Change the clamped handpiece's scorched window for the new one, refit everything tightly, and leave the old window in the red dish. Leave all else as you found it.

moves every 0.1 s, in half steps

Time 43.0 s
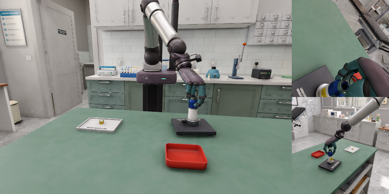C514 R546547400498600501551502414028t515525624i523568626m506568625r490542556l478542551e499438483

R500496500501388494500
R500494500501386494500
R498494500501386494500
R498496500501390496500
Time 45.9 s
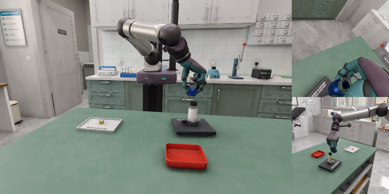C514 R546536411500600500597500523028t514526624i524568625m506569625r490543556l478542551e472467470

R492516603500554498500
R494528593500554500500t503519495e451438575
R495542579500554500500e468448561
R496556565500554500500e484456548
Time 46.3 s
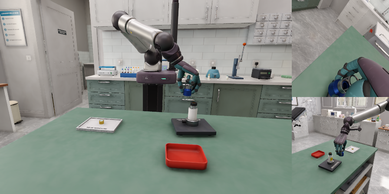C514 R545541425499600500600501494028t515526624i524568625m506569625r490543556l478542551e463456483

R496570548500554498500e502464529
R497584534500554498500e516474510
R498594520500554498500e530484492
R499602512500552500500
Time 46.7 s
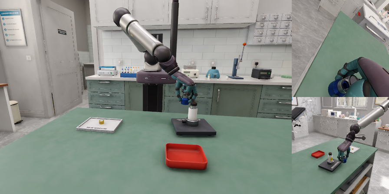C514 R545554430500600501594500466028t515526624i524569625m506569625r490543556l478542551e465451486

R499596506500548500500
R499582504498540500500
R498562502498528500500
R498544502
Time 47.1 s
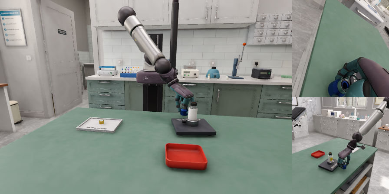C514 R545567430500600500585500448028t515526624i524569625m506569625r490543556l478542551e472451481

R498530502
R500520502
hold
hold
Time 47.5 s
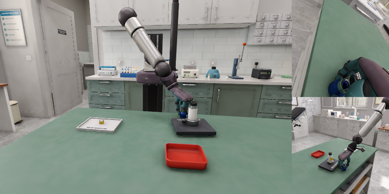C514 R545570430500600500584500446028t515526624i524569625m506569625r490543556l478542551e473453479

hold
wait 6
R500500502t501510498i499495499m500496499
Rt500499500i500499500m500499500
Rt500498500i500502500m500502500
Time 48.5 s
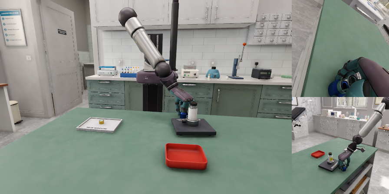C514 R545570430500600500584500446030t515524624i524569626m505569625r490543556l478542551e473453479

Rt500497500i500504500m500505500
R500498502t500493500i500509500m500508500r500499502l500499501
Ri500507500r500497503l501497503
Ri500503500m501503500r500498506l501498505
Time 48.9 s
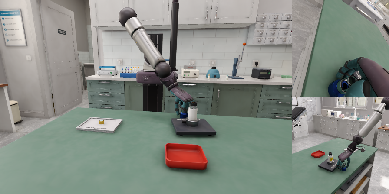C514 R545570430500600500584500446045t515518624i524577626m505577625r490541558l478540553e473453479

Rm501500500r500499504
R500494502l500500502
R500484502r500500502l500501503
R500468502r500500502
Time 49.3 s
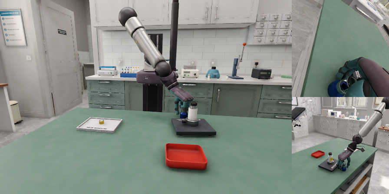C514 R545569430500600500584500446045t515517624i524577626m506577625r490540562l478540557e473452479

R500450502r500500502l501500502
R500428502r500500502
R500410502r500500502l500500501
R498402502500508500500r500500502l500500501
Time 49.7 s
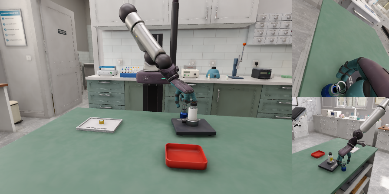C514 R545559430500600500584500446045t515517624i524577626m506577625r490540565l478540559e473447484

R500404500500524500500
R499412496500538500500
R500424490500548500500
R500434480500552500500
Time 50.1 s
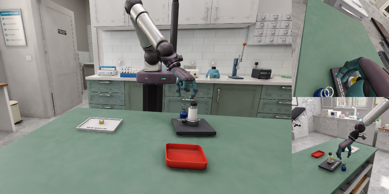C514 R545546429500600500573500432045t515517624i524577626m506577625r490540566l478540559e480435494

R503444468500554500500
R503454458500554500500
R504464446500554500500
R504474435498554500500
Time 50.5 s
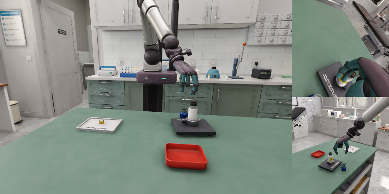C514 R545539423500600501550501414045t515517624i524577626m506577625r490540566l478540559e497426500

R503482427498554500500
R503488421498554502500
R504492417498554502500
R504498417500554502500
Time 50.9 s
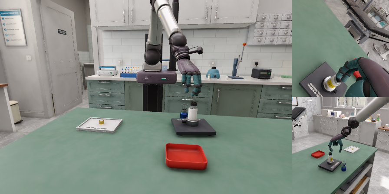C514 R546538410501600501524501403045t515517624i524577626m506577625r490540566l478540559e516426499

R503502421498554502500
R501510437498548502500
R501516459498540502500
R500518480498528502500
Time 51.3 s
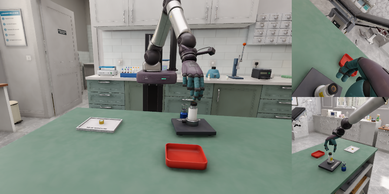C514 R547540401500600500499500400045t515517624i524577626m506577625r490540566l478540559e533431497

hold
hold
hold
hold
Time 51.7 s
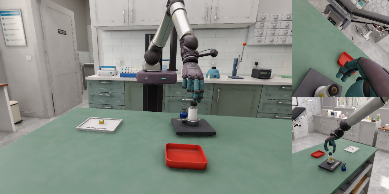C514 R547541400500600500494500400045t515517624i524577626m506577625r490540566l478540559e539434496

hold
R496504499t500502500i500498500m500499500
R496508499t501509499i499495499m500496499r500500499l501500499
R496516499t500503500i500498500m500499500r500499500l500499500
R496520501t501509499i500495499m500495499r500500498l500500499
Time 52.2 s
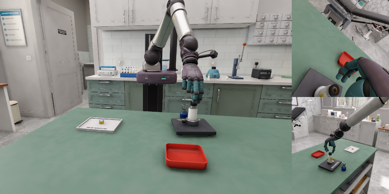C514 R546543400500600500494500400037t515522624i524573625m506574625r490540565l479539559e539434496

R498520502t500501500i500499500m500499500r500500501l500500501
R498516502t500508499i499495499m500496499r500501499l501500499
Rt499496501i500502501m500501501r500500501l501500501
Rm500501501
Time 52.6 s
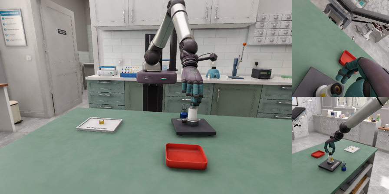C514 R546545399500600500494500400032t515525624i523571625m506572625r490540565l479539559e540436494

Rl500500501
hold
hold
Rt500506500i500488500m500489500
hold
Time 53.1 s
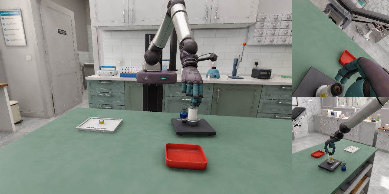C514 R546545399500600500494500400028t515524625i524567626m506567626r490540566l479539560e540436494

Rt500506500i500492499m500494500
Rt500505500i500497499m500497500
Rt500503499i500497499m500498499
Rt501505498i499495499m500496498r500500498l500500498
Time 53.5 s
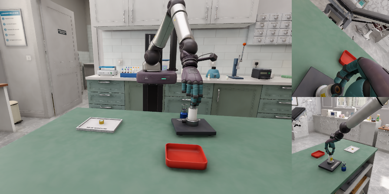C514 R546545399500600500494500400020t515527625i524562625m506563625r490540566l479539560e540436494

Rt501505498r500500497
R499494504t501507498i499496499m500496499r500500497l501500497
R499486504t501507499r500500497
R497478503r500500497l501501498
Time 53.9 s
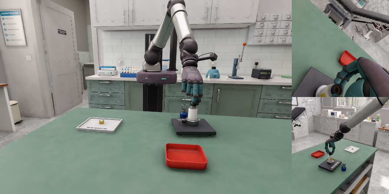C514 R546545400500600500494500400019t515527624i523561625m507562625r490540562l479539556e539435494

R492470500i500496499r500500497l500500498
R478462497l500500498
R451464491r500501498l500501498
R415476486
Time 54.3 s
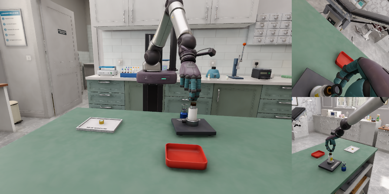C514 R543540399500600500494500400019t515527624i524560625m507562625r490540559l479540554e537433496

R381494481t500507498l500501499
R362516476r500501499
R363542479
R381576481t501506499
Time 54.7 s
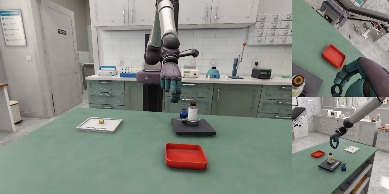C514 R523543395500600500494500400019t515527624i524560625m507562625r490541558l478541553e523432491

R411606487t501505499i499497499m500497499
R444628492r499500501
R470626498i499498500l500500501
R485610501r500500501
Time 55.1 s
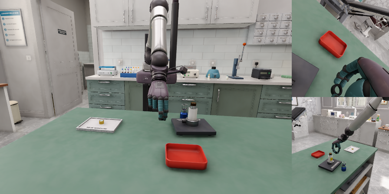C514 R514561394500600500495500400019t515527624i524561626m507562625r490541559l478541554e515441480

R493584503
R497558503
R499538504
R499522504
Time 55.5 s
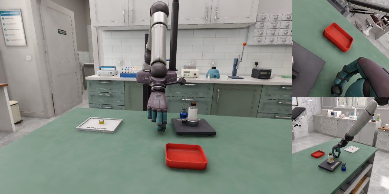C514 R514571394500600500494500400019t515527624i524561626m507562625r490541559l478541554e515447474

R500512502
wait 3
Rt500504499i500498499m500498499
Rt500501500i500499500m500499500
Rt500499500i500501500m500501500
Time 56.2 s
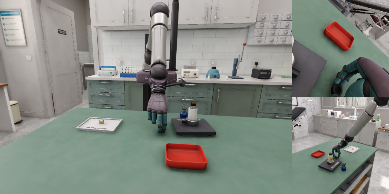C514 R514572394500600500494500400020t515526624i524561626m507562626r490541559l478541554e515448473

Rt500497500i500503500m500503500
Rt500495500i500506500m500505500
Rt500493500i500511500m500509500r500500502l500500502
Rt500498500m500507500r500499505
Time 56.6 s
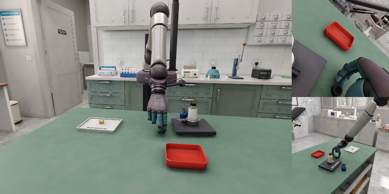C514 R514572394500600500494500400034t515520624i524570626m507570626r490541561l478541555e515448473

R498498502i500505500
Rr500499503l500500502
R498494502i500499499r500500502
R498488502
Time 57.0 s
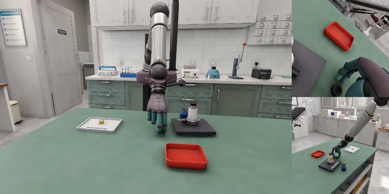C514 R514572394500600500494500400035t515521624i524572625m507572625r490540565l478541557e515448473

R500476502r500500501l501498502
R500464502l501498502
R500448502
R500432502
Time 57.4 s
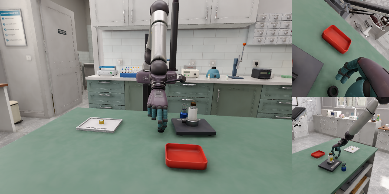C514 R514566394500600500494500400035t515521624i524571625m507572625r490540566l479539559e515446475

R502412502
R507392504
R523382507
R545382512
